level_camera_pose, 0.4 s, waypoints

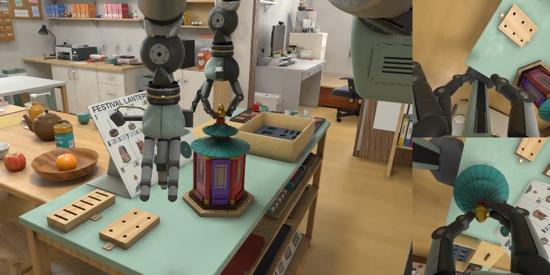R 44 236 890, 1 100 0, -100 1 4, 28, tips 0 -22 145, 23 16 146, 0 23 146, -23 81 144. L -76 289 594, 0 100 -1, -1 1 100, 33, tips 0 26 144, 23 -103 129, 0 -24 147, -23 -103 129. Base. Camera 1310, 0 33 94, 100 -1 0
R511559473501600500400501504028t500500500i500500500m500500500r500500500 L481572398500600499499501600033t500500500i500500500m500500500r500500500 B500500500

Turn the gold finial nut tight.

R511559473501600500401501490035t500495500i500510500m500503501r500521486 L481572398499600499499501600033m500499499r500501500
